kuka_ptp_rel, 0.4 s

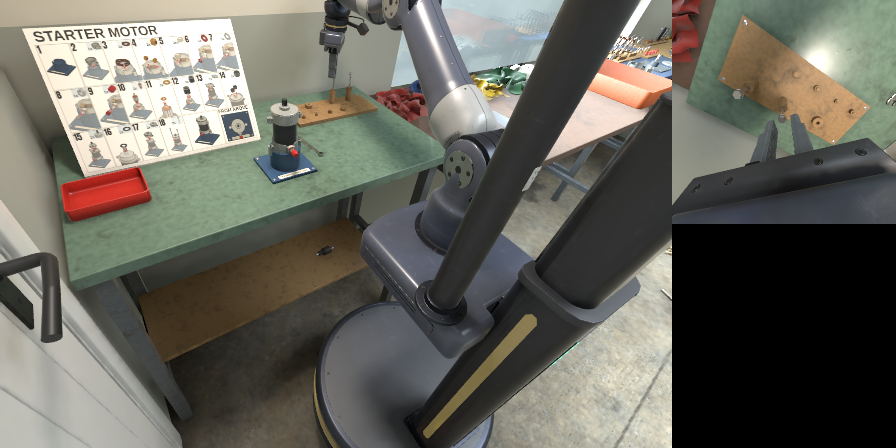R joints 6 64 26 0 89 123, 708 -72 963, 0 0 -100, -77 63 0, 22. Torso joints 481. Base. Camera -227 519 1353, 59 -43 -69, -51 -85 9

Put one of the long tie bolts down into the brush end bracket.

PTP_REL {A1 0.04, A2 0.14, A3 0.20, A4 -0.03, A5 -0.23, A6 -0.55}
GRIP(6.0)
